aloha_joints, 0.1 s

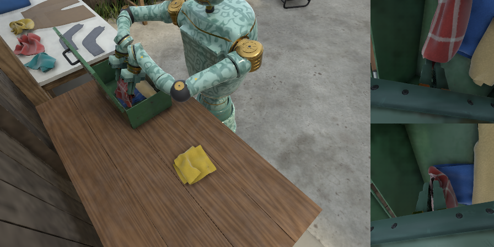R joints 82 59 -74 125 -152 101 122, 505 -249 113, 42 0 -91, -91 -2 -42, 6. L joints 86 -9 -80 82 91 -124 38, 504 -118 110, 41 2 -91, -91 -1 -41, 4. Torso joints 257. Base. Camera 731 662 863, -35 -48 -81, -79 61 -2
[1.494, -0.164, -1.391, 1.428, 1.596, -2.158, 0.662, 0.03, 1.435, 1.032, -1.299, 2.178, -2.645, 1.758, 2.133, 0.06, 0.257, 0.000, 0.000, 0.000]

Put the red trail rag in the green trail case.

[1.465, -0.161, -1.403, 1.439, 1.637, -2.157, 0.681, 0.00, 1.411, 1.035, -1.316, 2.188, -2.627, 1.778, 2.130, 0.06, 0.257, 0.000, 0.000, 0.000]
